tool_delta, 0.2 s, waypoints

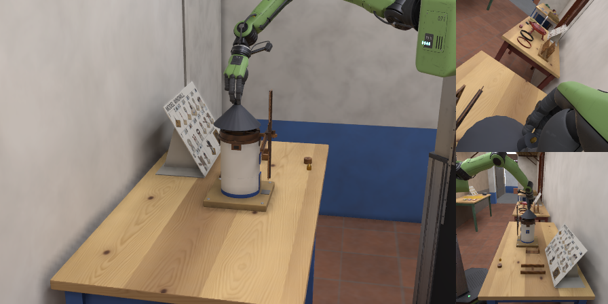R 28 491 1883, -5 100 -2, -31 -3 -95, 14, tips 15 31 124, 23 61 125, 6 60 125, -10 43 56. Base. Camera 1643, 0 34 94, 100 0 0

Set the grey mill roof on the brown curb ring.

R503484507500500488486t501515496i498491497m500493497r500499501 B500500500
